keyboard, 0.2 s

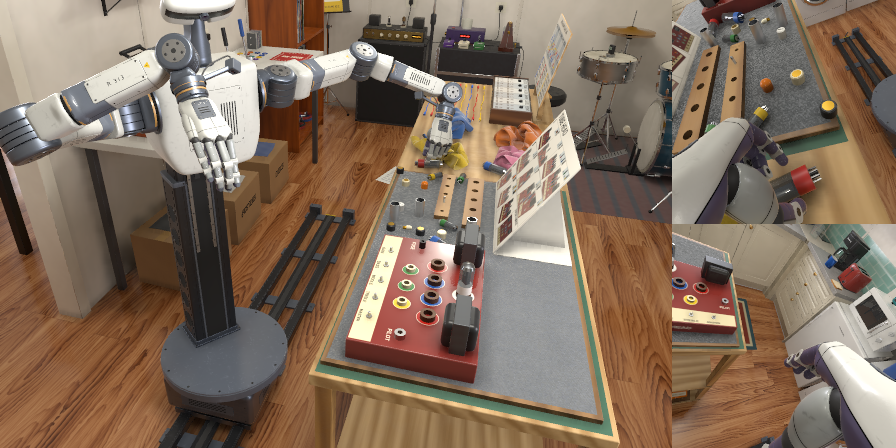R -216 451 949, 0 100 0, 58 0 -82, 96, tips 15 -12 123, 21 106 124, 4 106 125, -13 107 122, -28 104 102. L 319 748 1703, -26 95 14, 4 -14 99, 25, tips 16 -19 124, 15 -74 126, 7 -44 74, -10 -40 66, -21 -40 59. Base. Camera 788, 1 51 86, 100 -2 0

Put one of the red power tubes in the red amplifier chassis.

L> d1 f13
